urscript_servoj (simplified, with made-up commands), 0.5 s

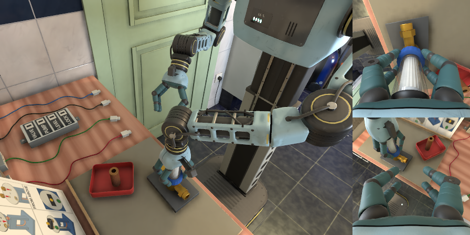R joints -27 19 -12 138 17 -63 83, 387 -128 191, 60 36 -72, 51 -86 0, 46, tips 18 -31 131, 19 31 131, -19 31 131, -19 -31 131. L joints 61 10 -90 66 66 -74 -131, 480 20 82, -1 0 -100, 98 -17 -1, 38, tips 19 26 130, 19 -28 131, -19 -28 131, -19 26 130. Torso joints 843. Base. Camera 763 298 688, -51 -52 -68, -75 66 7
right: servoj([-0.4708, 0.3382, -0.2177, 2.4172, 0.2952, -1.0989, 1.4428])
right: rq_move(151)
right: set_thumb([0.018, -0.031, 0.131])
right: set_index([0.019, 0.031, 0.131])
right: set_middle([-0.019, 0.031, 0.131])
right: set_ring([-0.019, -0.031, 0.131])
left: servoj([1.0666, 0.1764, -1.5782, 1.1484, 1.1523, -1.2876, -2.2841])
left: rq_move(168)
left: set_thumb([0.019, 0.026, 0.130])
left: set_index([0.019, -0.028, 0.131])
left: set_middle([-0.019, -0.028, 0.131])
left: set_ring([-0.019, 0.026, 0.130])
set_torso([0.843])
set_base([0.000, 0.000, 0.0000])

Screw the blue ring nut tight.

right: servoj([-0.4708, 0.3382, -0.2174, 2.4168, 0.2960, -1.0982, 1.4426])
left: servoj([1.0670, 0.1755, -1.5780, 1.1477, 1.1514, -1.2870, -2.2807])
left: rq_move(130)
left: set_thumb([0.019, 0.038, 0.130])
left: set_index([0.019, -0.040, 0.131])
left: set_middle([-0.019, -0.039, 0.131])
left: set_ring([-0.019, 0.038, 0.130])
set_base([0.000, 0.000, -0.0003])
